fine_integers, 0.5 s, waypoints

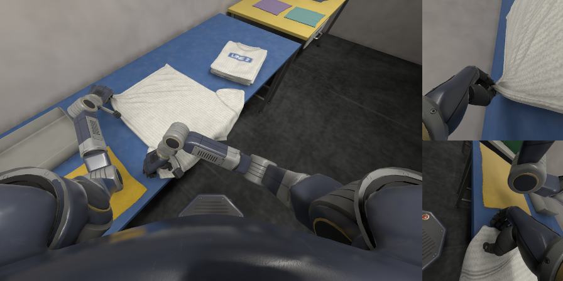R 257 208 22, 0 0 -100, -34 94 0, 50, tips 15 14 124, 21 79 125, 4 79 125, -13 79 122, -27 82 109. L 636 544 47, 39 47 -79, -92 26 -30, 0, tips 15 -50 120, 20 -60 126, 3 -54 124, -13 -51 122, -27 -53 109. Base. Head 0 62. Camera 98 2 602, 47 0 -88, 0 -100 0
25656,20753,2161,5442,-30913,47,5000,1451,1407,12435,2104,7903,12513,366,7912,12535,-1267,7938,12179,-2705,8184,10943,63588,54397,4681,-15964,19082,1532,0,1512,-4977,11969,2031,-6042,12616,261,-5445,12447,-1283,-5063,12197,-2718,-5275,10945,0,0,0,14,10821

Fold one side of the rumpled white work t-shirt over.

25627,20734,1624,5413,-30917,45,5013,1463,1458,12435,2102,7920,12514,369,7918,12532,-1265,7955,12181,-2709,8198,10942,63593,54398,4676,-15887,19119,1491,0,2084,-7770,10120,1979,-3239,11318,446,-4339,11861,-1279,-5042,12191,-2707,-5273,10946,-6,12,-2,14,10801
